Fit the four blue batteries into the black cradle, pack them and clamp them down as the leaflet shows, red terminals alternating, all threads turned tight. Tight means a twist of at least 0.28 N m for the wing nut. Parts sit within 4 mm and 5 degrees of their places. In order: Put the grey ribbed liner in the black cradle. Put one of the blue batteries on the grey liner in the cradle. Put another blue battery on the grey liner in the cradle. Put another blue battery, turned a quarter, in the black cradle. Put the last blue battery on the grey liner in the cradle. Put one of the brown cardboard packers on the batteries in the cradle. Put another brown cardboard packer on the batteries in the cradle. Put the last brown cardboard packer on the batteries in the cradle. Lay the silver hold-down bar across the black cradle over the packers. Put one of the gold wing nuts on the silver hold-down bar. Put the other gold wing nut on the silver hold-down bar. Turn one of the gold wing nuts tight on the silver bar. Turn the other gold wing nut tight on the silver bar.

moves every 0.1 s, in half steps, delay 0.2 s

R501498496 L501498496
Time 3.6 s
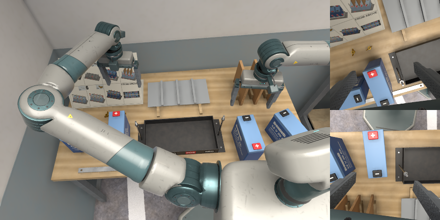C556 R573688376500600500401500513128e658631374 L444686407500600500599500487128e414613327

hold
L501496496
R503498499 L498496495
L494494492500498500500
L491494490502496501500
L487494487502494501500
L484494484500494500500e496500488
L481494481500494500500e495498484
L478494478500492500500e494500481
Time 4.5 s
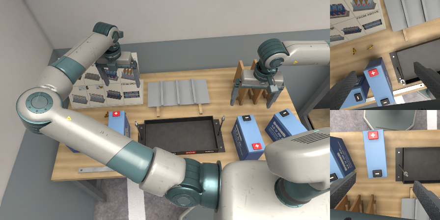C556 R573688376500600500401500513128e658631374 L442686406500600500599500489128e413615325

L477494475500492500500e491504478
L476494473500490500500e489508477
L474494472500490500500e488510475
L474496470501490498500e486512472
L472498469501490498500e486514472
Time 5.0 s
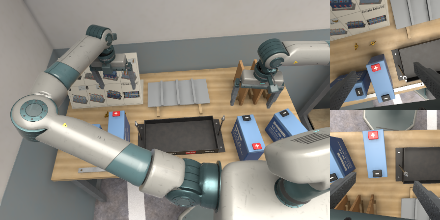C556 R573688376500600500401500513128e658631374 L437685402501600501600499495128e410616319

L473500467501490498500e485516469
L474502466499488497500e484520471
L476504464499488497500e484522471
L478506465499488497500e484526471
L483510464499490496500e484528471
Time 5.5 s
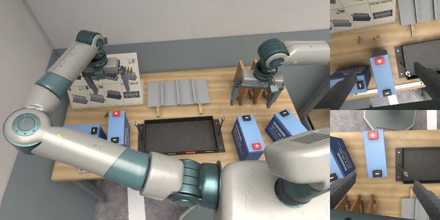C556 R573688376500600500401500513128e658631374 L431685396502600501600497503128e406620312

L485512465498490495500e484532473
L488514466498490495500e485534476
L490516467498490495500e486538480
L493516470498492495500e486542480
L499518472498492495500e486544485
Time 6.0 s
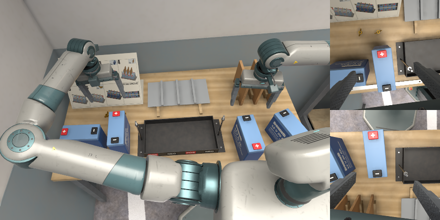C556 R573688376500600500401500513128e658631374 L427688389506600501599494511128e403627305

L504520476498494493500e487548489
L508520477498494493500e488548492
L513522481498496495500e488556498
L516520484498496495500e490556505
L520520490498498495500e492556512
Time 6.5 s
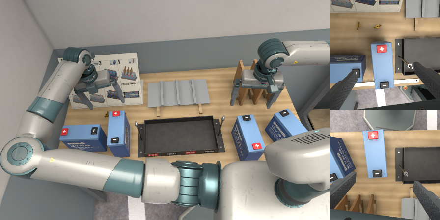C556 R573688376500600500401500513128e658631374 L427693384511599500598489516128e400636301

L522518493498500495500e494554517
L527516495498502495500e495552520
L528514497e497550522
L530512500499502497500e498548529
L532510505499502497500
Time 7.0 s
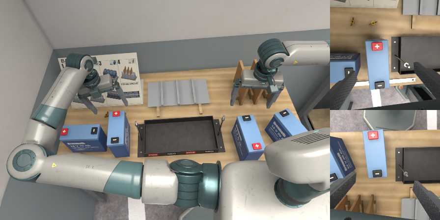C556 R573688376500600500401500513128e658631374 L431697383515599499598486517128e399646303

L534506505498504499500
L535504508498504499500
L533500509499506502500
L533496509499506502500
L532494511501506503500
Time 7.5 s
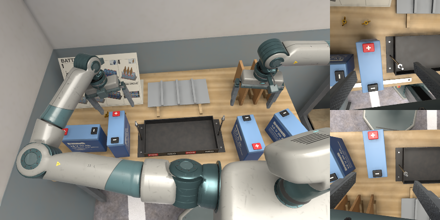C556 R573688376500600500401500513128e658631374 L437699384516599497598485515128e399653309

L532492511501506503500e508522539
Re498500499 L532490511501506504500e508512539
L530488510501506504500e510508539
Re498502499 L528486512502506507500e510502539
L530482512502506507500e512500540
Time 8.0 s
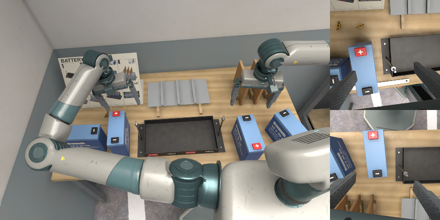C556 R573688376500600500401500513128e658631374 L443698387514599497599487511128e400656315

L526480511502506507500e511498536
L524478510502506507500e513496536
L520482509502504507500e512494532
L518482508502504507500e512490527
L516482508502504507500e510488527
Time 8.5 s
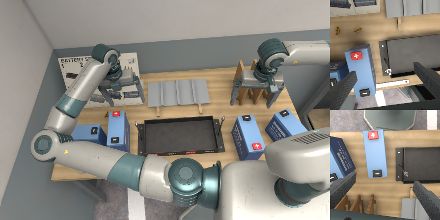C556 R574688376500600500401500513128e658631374 L448695390509600497599492507128e402656322

L514482507502504507500
L513482505502502507500
L511484504502502505500
L509484503502502505500e507490515
L508486503502502505500e506486513
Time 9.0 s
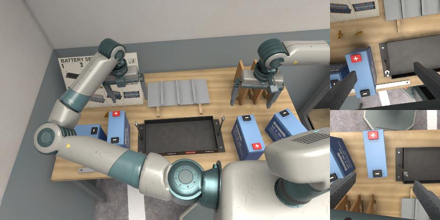C556 R574688376500600500401500513128e658631374 L451692392504600498600496504128e404654327

L506488500
L506490500
L504492499501500503500
L504494499
hold
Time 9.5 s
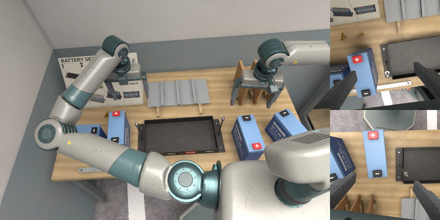C556 R574688376500600500401500513128e658631374 L452690393501600500600499503128e405652329

hold
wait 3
L503496497
L504496495
hold
hold
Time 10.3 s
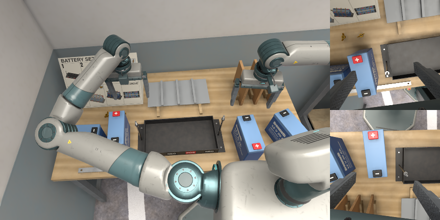C556 R573688376500600500401500513128e658631374 L452690393500600500600500503128e405652329

L501496496
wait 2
L512508508
L524522523
L540540543
L554554559500500500493
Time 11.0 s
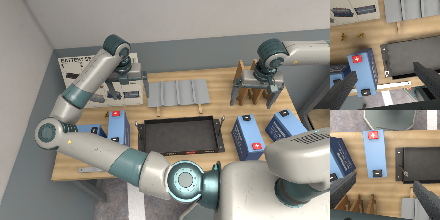C556 R573688376500600500401500513128e658631374 L453690393500600500600500503128e405652330

L564566571
L569572577502500501491
L572574580
L574574580502500501490
L574576580e557522587
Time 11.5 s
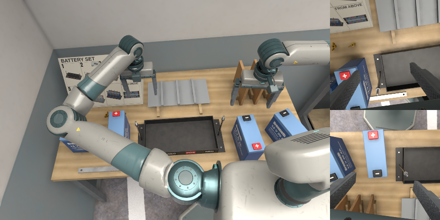C556 R574688376500600500401500513128e658631374 L465703407500600499600500503111e412655345

L574576580502500501491e559520582
L571576582
L571576582502500501490
R501498496 L573576582
L573576582503500499490
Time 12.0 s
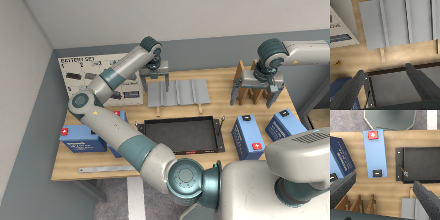C556 R574688376500600500401500513128e658631374 L479719424500600499600500504082e425659363

L574576580
L572574580504500499490
L569570577
L564566573504500501482
L552552558
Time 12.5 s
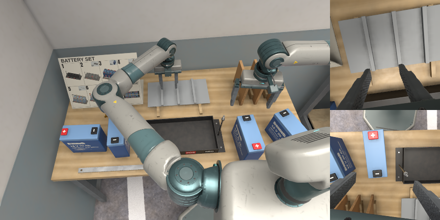C556 R573688376500600500401500513128e657631374 L494735441500600499600500504063e442667377

L538538543502500501500
L521520524
hold
hold
hold
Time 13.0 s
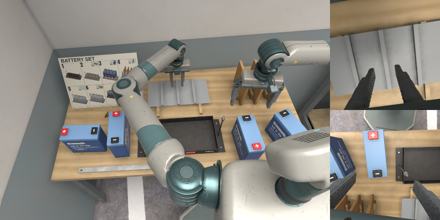C556 R574688376500600500401500513128e657631374 L503745452500600499600500504045e452671383

hold
L501516498e506504502
L501536498e509514503
L501560498e512526502
L503570499500500500489
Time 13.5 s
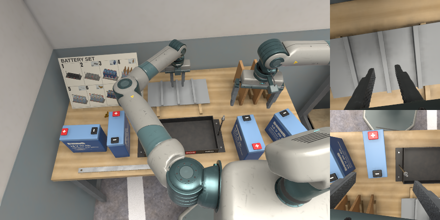C556 R573688376500600500401500513128e657631374 L503748452500600500600500504045e452672383

L501568498
L501556498
L501534496
L503516497
hold
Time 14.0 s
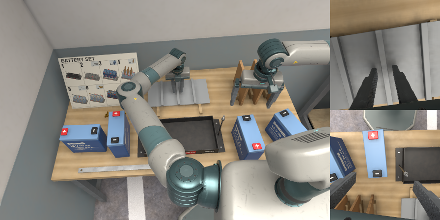C556 R573688376500600500401500513128e657631374 L503761452500600500600500504034e454678383

hold
hold
L501496498500498500466
hold
hold
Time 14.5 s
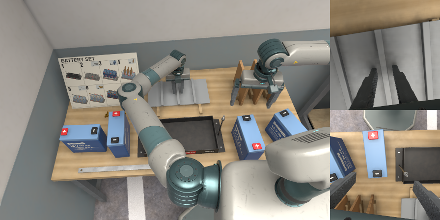C556 R573688376500600500401500513128e657631374 L503761452500600500600500504017e454679383

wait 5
L501496498
hold
hold
L501474492
L501454484
L501432454
L502424420
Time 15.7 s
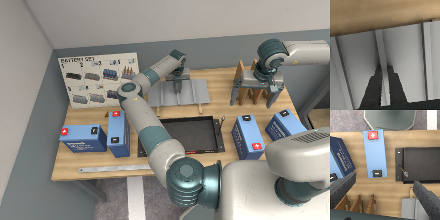C556 R573688376500600500401500513128e657631374 L503759451500600500600500504014e453677383

L501432388e428468458
L501448367e424476451
L501468356498502499500e427484447
L503482351e434492447
L501490350
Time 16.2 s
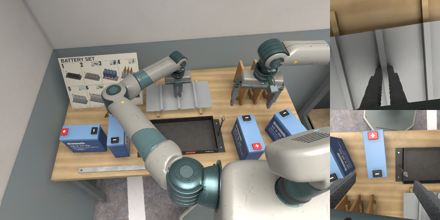C556 R573688376500600500401500513128e657631374 L503747430500600501600500504014e439672374

L502494348
L502496348
L502498348
L502502355
L502508365e468502464
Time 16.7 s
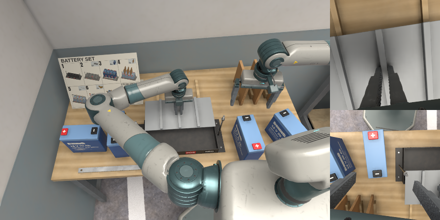C556 R573688376500600500401500513128e657631374 L503746400500600501600500504014e427672363

L502518395
L501524429
L501520460
hold
hold
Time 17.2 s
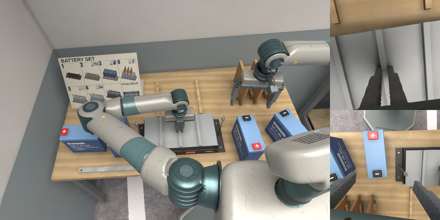C556 R573688376500600500401500513128e657631374 L503750380500600500600500504014e422673357

hold
hold
hold
L503496499
L503498499
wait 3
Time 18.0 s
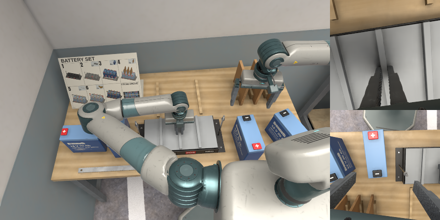C556 R573688376500600500401500513128e657631374 L503751379500600500600500504014e422674357

L501502498
L503506499
L503512499500498500500
L503516499
L501522496
L501528496
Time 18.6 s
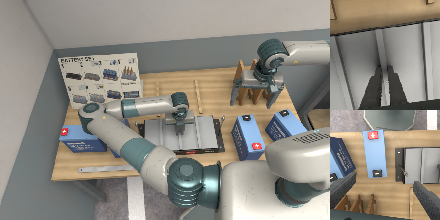C556 R573688376500600500401500513128e657631374 L503753380500600500600500504014e422675357

L501532496
L501534498
L503534499
L503530499
L501520498
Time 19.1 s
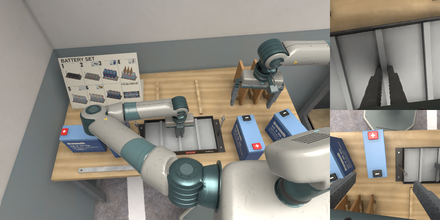C556 R573688376500600500401500513128e657631374 L503761379500600500600500504014e423679357

hold
hold
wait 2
R503508503498512499500 L501500498500500500516
R506516508496524499497 L501498498
R508524513494534498500
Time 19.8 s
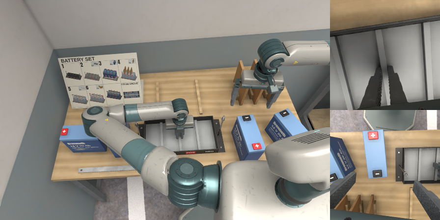C556 R573688376500600500401500513128e657631374 L503763379500600500600500505014e423680357

R509528516494540500500 L503490499
R509532518494544498487 L503474499
R509532518494544498475 L503454499
R509532518494544498500 L507424498500504500500
R509532518492544497487 L517400500502508501500
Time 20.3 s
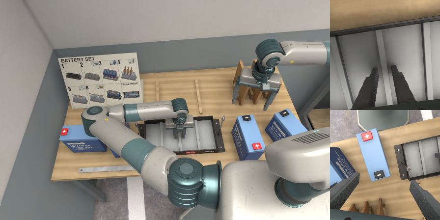C556 R575693379501600495408503538100e658634374 L503761379500600500600500505030e423679357

R509532516493546496500 L535384504502516501500e519450536
R509532516493546496487 L553380506504524501500e542446557
R509532518494544494500 L569382509504532501500
R511532518494544494488 L579386510506538502497
R509532518494544494500 L585388512506540502500
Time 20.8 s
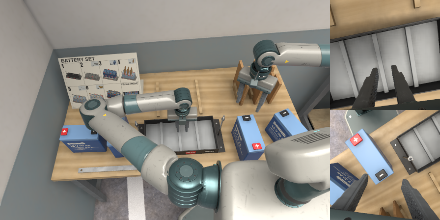C556 R576700383501599489425508566074e659638375 L509741380500600501600500495030e427669364

R509530518496544494487 L586392508505542504496
R509532516496544494500 L588394503505542504500
R509532518494544494487 L588402496505542504497
R509532518494544492500 L587426488505542504500
R509532518494544492488e494512504 L586452479507542504500
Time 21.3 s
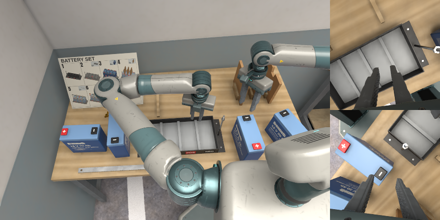C556 R578707387502599484450514586037e659642376 L526718383499600506594503466021e445657380

R509534518494544492500e494512504 L586476471507544504500
R509538516494544492475 L586488464507544504495
R506542513496536492500 L585496455505544504500
R505540510498526493500 L585498451505544504500
R502528505 L583498444507544504500
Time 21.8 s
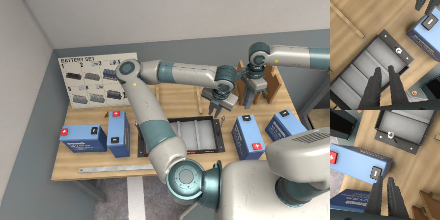C556 R579715391502598479481521596000e657645377 L544710378498599511579508439016e466652391

L582498440506542506495
R503502499500502500500 L582500435506542506500e628476523
L582502429506544506500e628454515
L579510419506544506500e635452506
L576516408506544508497
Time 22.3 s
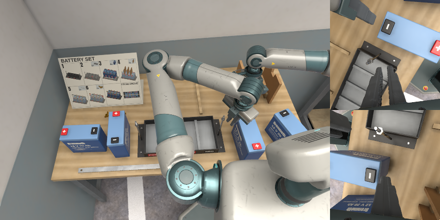C556 R580720393502597478489523597000e657647377 L561710367498599516556514418011e492647397

L575520399504542508500
L574522396504542508500
L571524400504540508500
L564528408504536508493
L548530430504528506500
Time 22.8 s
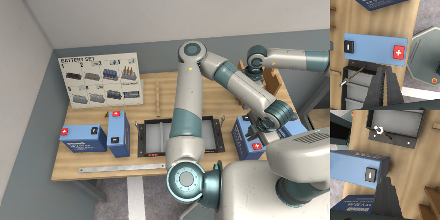C556 R580720393502597477489523597000e657647377 L577714348498598520527520406007e526642395

L531530454502518505500
L515522475499510502500
R496500499
hold
hold
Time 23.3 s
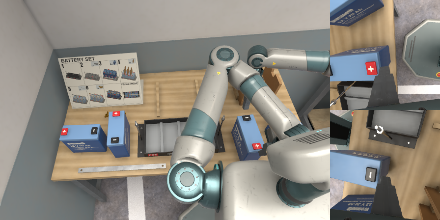C556 R580720393502597478489523597000e657647377 L586720336497597523511523403000e542645391

hold
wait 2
R499496497 L496498499
R498496495
hold
L497500497
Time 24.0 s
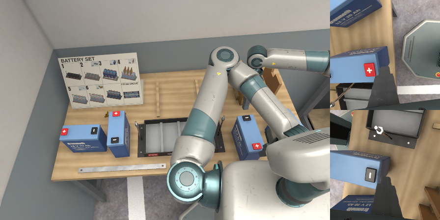C556 R580720393502597478489523597000e657647377 L586720336497597522510522403000e542645391

hold
hold
hold
R499512497 L498510499
R499526497 L497526501
R502544494 L498544506
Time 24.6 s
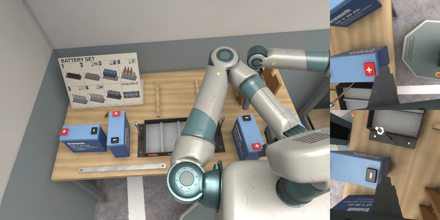C556 R580719392502597478489523597000e657647377 L586720336497597522510522403000e542645391

R501554492 L497552509
R500548487 L495546513
R500534481 L496534518503500499500
R500520475498500499500 L497518522504500499500
R500512470494500500500 L496506524509498499500
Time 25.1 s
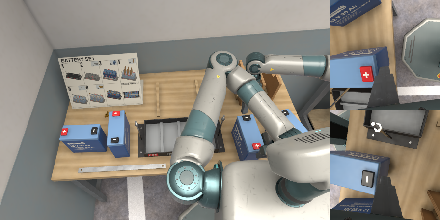C556 R580729391502597477489523597000e658652377 L585729338497597522510522403000e540652392

R500506470490498499500 L495500528511498499500
R500508462485498499500 L495498534515498501500
R501508460 L494498536
hold
hold
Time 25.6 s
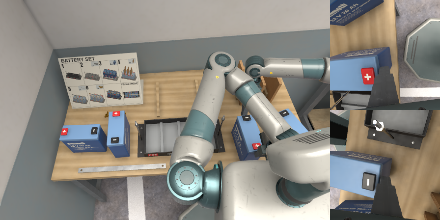C556 R580730389502597477490524597000e658653377 L585730340498597524510524403000e540652392

R500494462485498499500 L494488536518496502500
R500480464481498500500 L496476537521498501500
R500462464 L496462537523498502500
R500442464e498474499 L496440535
R497412461485496499500 L496410530e498396489
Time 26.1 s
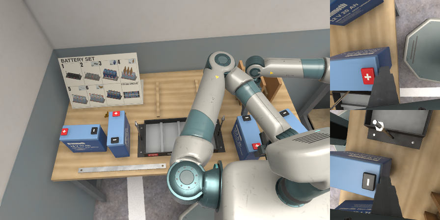C556 R580730390502597476490524597000e658653377 L585730340498597524510524403000e540651392

R496388456 L495388526e488368485
R497372459 L495374526e479362482
R499364461 L495366528e470376481
R499362466 L496362530
R497360465 L496362530
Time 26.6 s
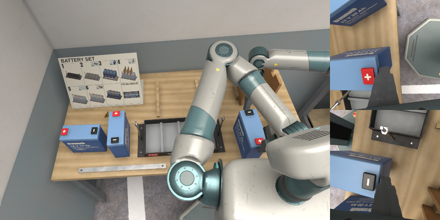C556 R580714390502597477490523597000e658641376 L585714340497597524510524403000e539632390

R497358465 L497360527
R498358463 L495362526518496496500e452388467
R498362463 L496366524e444376460
R498372463e483428481 L494376523e446388460
R498392463e484428480 L496394524
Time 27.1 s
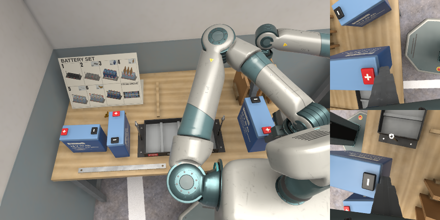C556 R581690390503597476490524597000e657628373 L585690340496597524509524403000e532613385

R497416465e485442482 L496418524
R497442465e488470492 L495442526
Re492492499
hold
R497474465
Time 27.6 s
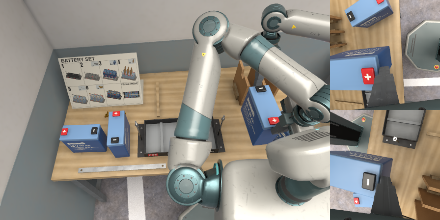C556 R581675390503597476490524597000e655617369 L585676340497597524509524403000e527604381

hold
hold
B500501502
B501503510
B502505520
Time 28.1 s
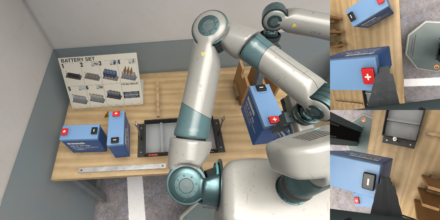C556 R581675390503597477490524597000e655616370 L585676340497597524510524403000e527604381

B503508531
B503511541
B504514550
R496474463485496499500 B504516557
L490476522 B505518564
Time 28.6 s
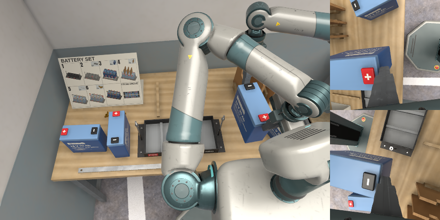C556 R563675393505597477480524595000e636617383 L573676344494597524520524405000e507604378

L492476523518496502500 B505519570
L490476522 B505520574
B505521577
B506521579
B506521578
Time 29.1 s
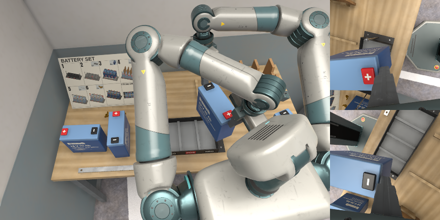C556 R520675393511597479456523587000e592616402 L542676348489597521544524413000e469604362

B505521576
B505521573
B505519569
B505517563
B504515555
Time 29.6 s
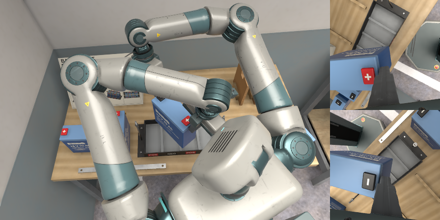C556 R474675378516597483433523570000e541616408 L507676341483597517567524430000e434604335

B504512547
B503510538
B502507528
B501505517
hold
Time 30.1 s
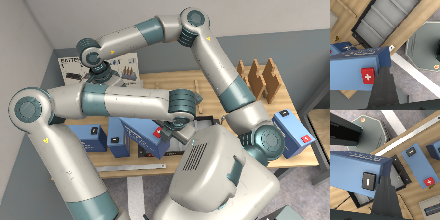C556 R447675362519597487421523557000e511616405 L487676333480597513579524443000e418604316

hold
hold
hold
hold
hold
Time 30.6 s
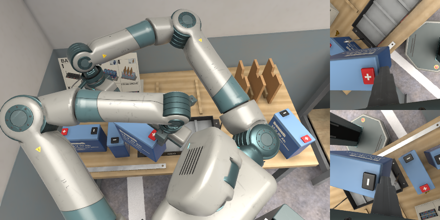C556 R445675361519597487420523555000e509616405 L486676332480597513580524445000e417604314

R529474495489506488500 L470474519514508515500
R536474519489518488500 L465474528514520515500
R545474541489532488500 L462474538514530515500
R552474552487538487500 L459474545514538513500
R553474554487542489500 L458474549515542512500
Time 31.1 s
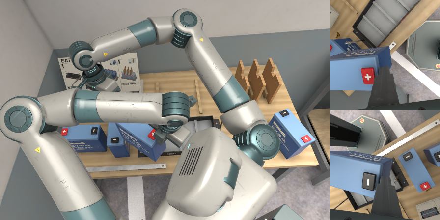C556 R446675365518597486424523561000e514617407 L485676333480597515575525439000e415606314

R554472551487542489500 L457474551516542510500
R554472546488544492500 L458472553516542508500
R553472542487544494500e566504525 L457472557518544508500
R552472539487544494500e566504523 L458470560518544508500
R551472537485542495500e565506520 L459470564519544507500
